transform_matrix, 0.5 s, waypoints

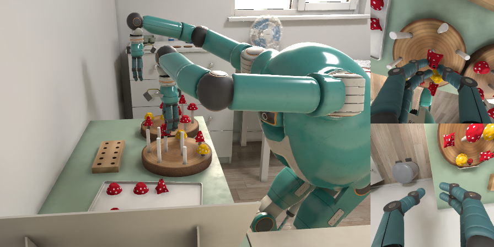R 506 -526 203, -1 0 -100, 29 96 0, 28, tips 0 -23 146, 12 22 146, -12 22 146. L 468 -97 121, 0 1 -100, 7 -100 -1, 11, tips 0 17 146, 12 -16 147, -12 -6 146. Base. Camera 677 874 528, -24 -90 -37, -96 27 -1
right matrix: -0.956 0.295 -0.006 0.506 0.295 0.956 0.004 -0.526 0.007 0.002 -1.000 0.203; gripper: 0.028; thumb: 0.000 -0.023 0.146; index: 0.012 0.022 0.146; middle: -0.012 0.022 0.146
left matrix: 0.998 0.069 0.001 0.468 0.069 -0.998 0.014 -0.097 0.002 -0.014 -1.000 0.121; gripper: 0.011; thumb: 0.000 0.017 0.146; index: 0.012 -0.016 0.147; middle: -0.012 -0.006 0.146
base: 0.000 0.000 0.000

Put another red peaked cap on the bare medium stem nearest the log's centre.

right thumb: 0.000 -0.024 0.146; middle: -0.012 0.023 0.147
left matrix: 0.998 0.069 0.001 0.473 0.069 -0.998 0.014 -0.095 0.002 -0.014 -1.000 0.111; gripper: 0.000; thumb: 0.000 0.014 0.145; index: 0.012 -0.011 0.146
